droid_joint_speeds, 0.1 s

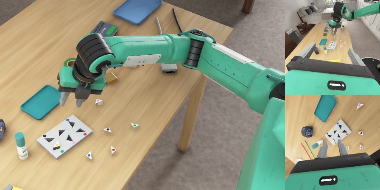R joints 64 41 -54 110 -120 102 112, 616 -207 943, 34 2 -94, -78 -55 -29, 35. L joints 53 36 -26 94 115 -78 117, 618 147 1090, 0 -96 -29, -95 9 -28, 110. Torso joints 564. Camera 230 468 1791, 19 -66 -72, -93 -35 8

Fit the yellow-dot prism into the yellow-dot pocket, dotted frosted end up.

[-0.19, -0.40, 0.01, -0.35, -0.26, 0.02, 1.13, 0.68, 0.00, 0.00, 0.00, 0.00, 0.00, 0.00, 0.00, 0.00, 0.000]
